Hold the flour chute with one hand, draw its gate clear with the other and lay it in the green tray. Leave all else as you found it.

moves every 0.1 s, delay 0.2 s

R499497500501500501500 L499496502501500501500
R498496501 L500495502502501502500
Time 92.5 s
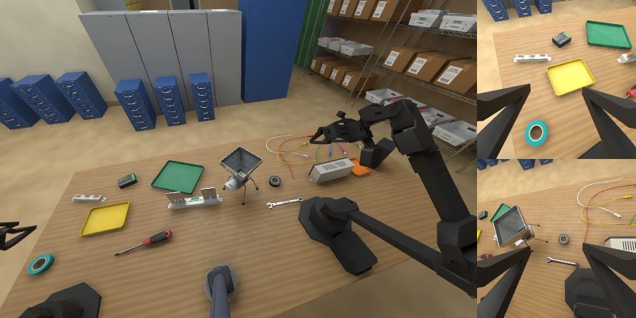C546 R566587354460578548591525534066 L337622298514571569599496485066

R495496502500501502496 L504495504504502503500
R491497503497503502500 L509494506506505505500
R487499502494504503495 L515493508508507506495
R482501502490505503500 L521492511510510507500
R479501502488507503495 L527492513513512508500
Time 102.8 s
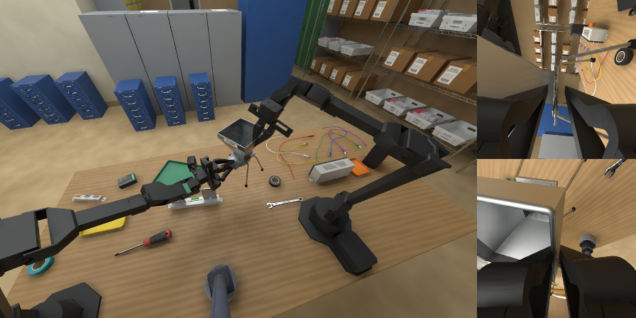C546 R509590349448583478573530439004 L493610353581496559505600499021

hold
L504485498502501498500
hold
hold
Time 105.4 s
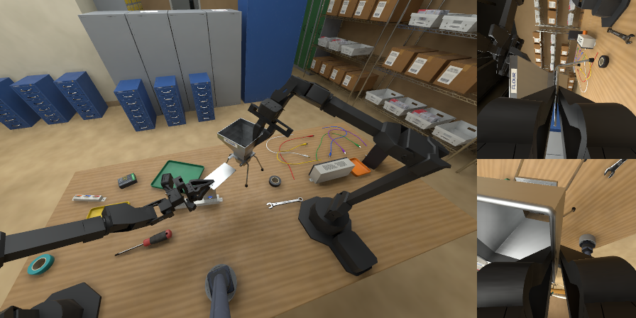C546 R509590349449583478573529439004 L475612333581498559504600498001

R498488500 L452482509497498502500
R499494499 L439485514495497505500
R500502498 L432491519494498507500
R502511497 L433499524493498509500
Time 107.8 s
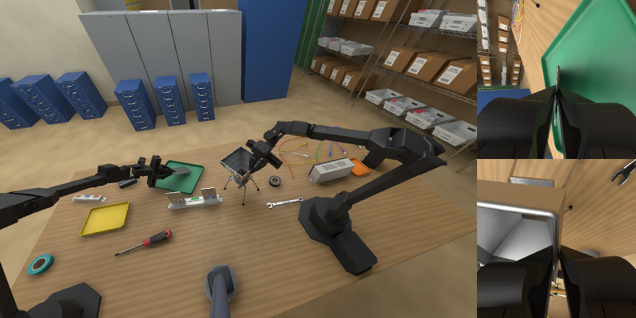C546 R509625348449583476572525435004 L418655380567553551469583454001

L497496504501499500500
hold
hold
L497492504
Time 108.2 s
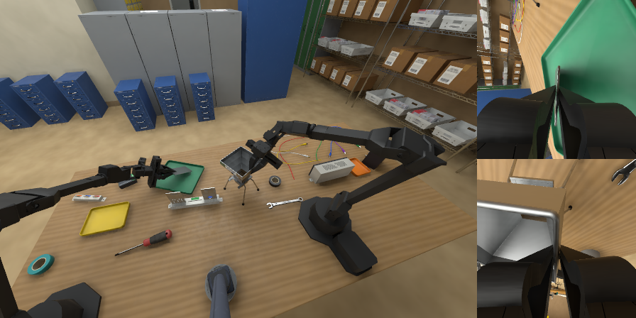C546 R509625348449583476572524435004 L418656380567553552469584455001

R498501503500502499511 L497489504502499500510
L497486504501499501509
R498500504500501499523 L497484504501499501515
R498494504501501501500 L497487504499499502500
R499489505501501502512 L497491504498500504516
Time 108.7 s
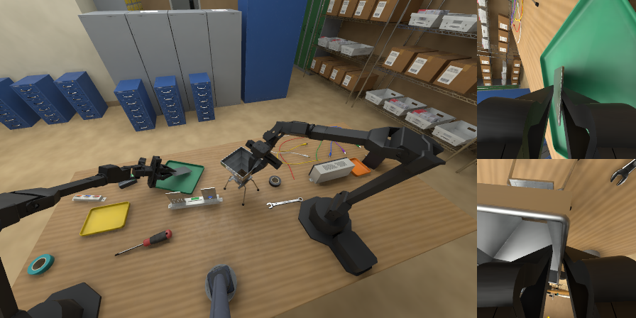C546 R509626349451583476571523434014 L417656380567554551469583454010

R503480508 L497496503497500505500
R507470512502502503506 L497500500496500505523
R511461514 L497500497496500505500
R514455513503502504504 L496496495497501504528
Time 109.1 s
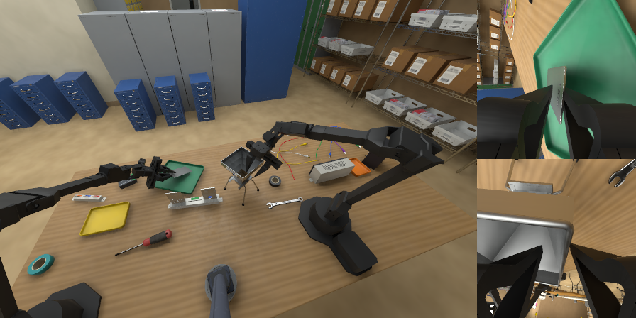C546 R509627349452584475572522434035 L416658379564559548466579448010

R517451513 L495489494
R520449513502501503504 L493482492501501502513
R523447514 L491472491
R524447514 L488461493
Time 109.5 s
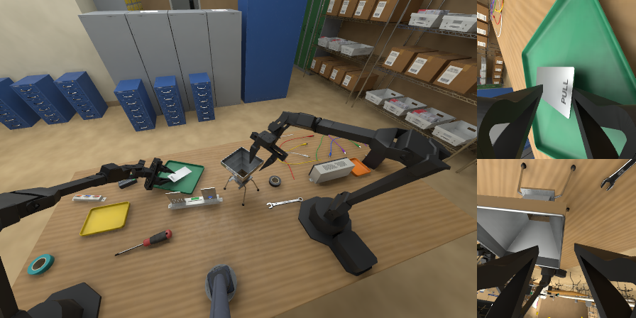C546 R514617352451584476571522433045 L414662377561566544462573443039

R521453512 L486451494504499499500
R516461508 L484445494504499499506
R509472504503500503500 L482439492
L482438491
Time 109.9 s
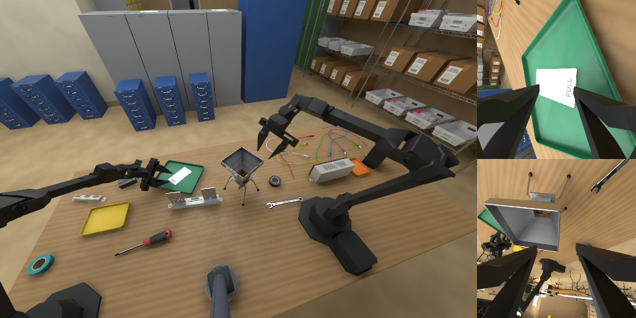C546 R521605356451584476570522433049 L412657373561567542461572443043

R501486501 L484443492
L487452494
L492465497
L495473500
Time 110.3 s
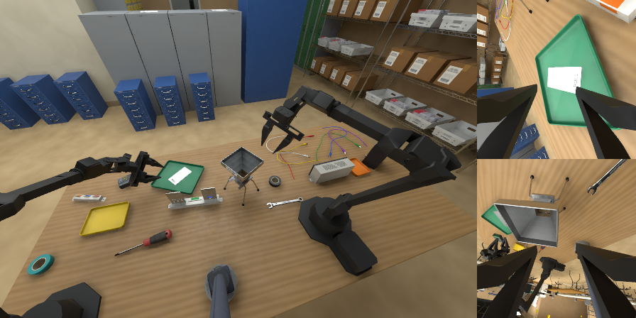C546 R523600357451584476571522433049 L408643370561566543462572443049

hold
hold
hold
hold
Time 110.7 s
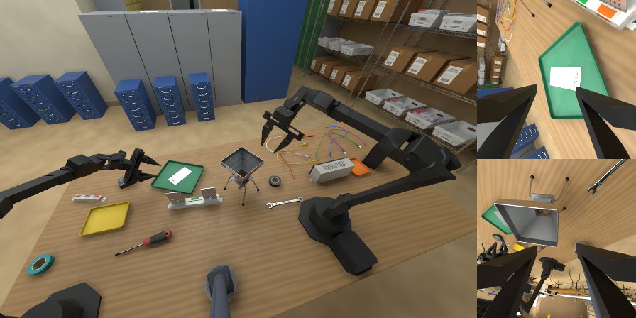C546 R523600357451584476571522433049 L406639368561567542461572442049

hold
hold
hold
hold
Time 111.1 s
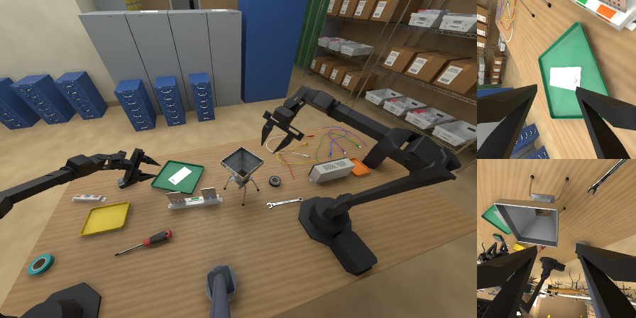C546 R523600357451584476571522433049 L406639368561567542461572442049

hold
hold
hold
hold
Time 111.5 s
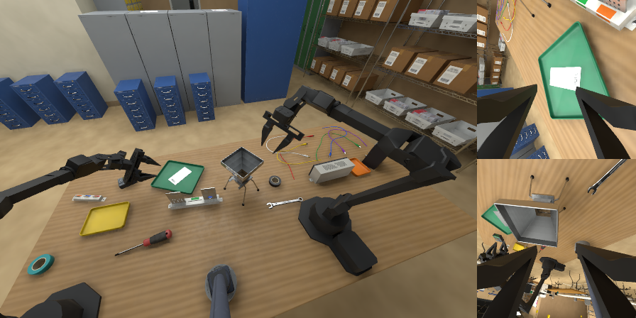C546 R523600357451584476571522433049 L406639368561567542461572442049

done
